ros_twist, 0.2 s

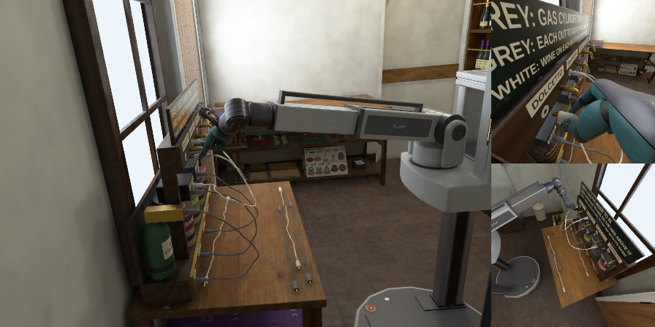R 863 92 427, 60 -3 -80, -4 -100 0, 0, tips 17 36 122, 16 62 122, 7 33 70, -8 29 64, -17 31 56. Base. Camera 710 1225 798, 1 -94 -34, -100 2 -8

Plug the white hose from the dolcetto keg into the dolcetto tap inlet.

twist: {linear: {x: 0.043, y: 0.004, z: 0.003}, angular: {x: -0.03, y: -0.14, z: -0.19}}
gripper: {position: 0.000}
thumb: {thumb_x: 0.000, thumb_y: 0.000, thumb_z: 0.000}
index: {index_x: 0.000, index_y: 0.000, index_z: 0.000}
middle: {middle_x: 0.000, middle_y: 0.000, middle_z: 0.000}
ring: {ring_x: 0.000, ring_y: 0.000, ring_z: 0.000}
little: {little_x: 0.000, little_y: 0.000, little_z: 0.000}
cmd_vel: {linear: {x: 0.000, y: 0.000}, angular: {z: 0.00}}
